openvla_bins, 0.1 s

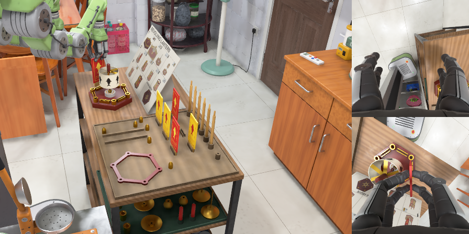R -367 -279 1885, -9 87 48, -76 -37 53, 0, tips 19 -7 146, 18 9 147, -18 9 147, -18 -7 147. L -605 -364 2044, -4 83 55, 99 -3 13, 126, tips 18 74 147, 18 -74 147, -18 -74 147, -18 74 147. Base. Camera 1028, 4 -83 -56

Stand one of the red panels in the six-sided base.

128 129 128 128 128 128 0 128 128 128 128 128 128 128 128 128 128 128 128 128 128 128 128 128 128 255 128 128 128 128 128 128 128 128 128 128 128 128 128 128 128
